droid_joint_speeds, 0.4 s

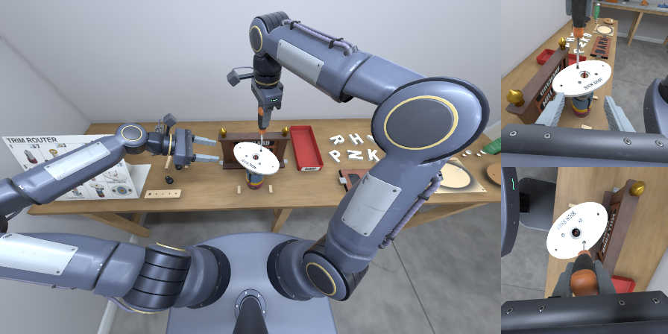R joints -29 27 2 72 -18 91 107, 462 -68 367, 0 0 -100, 96 27 0, 29. L joints 72 42 88 116 -5 43 109, 406 102 290, 16 -87 -47, -98 -18 -1, 60. Torso joints 587. Base. Head -3 56. Camera 43 -3 728, 55 -3 -83, -6 -100 0

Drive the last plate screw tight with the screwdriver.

[0.09, 0.00, 0.17, -0.05, -0.07, 0.07, -0.88, 1.00, 0.00, 0.00, 0.00, 0.00, 0.00, 0.00, 0.00, 0.45, 0.000, 0.000, 0.000, 0.000, 0.00, 0.00]
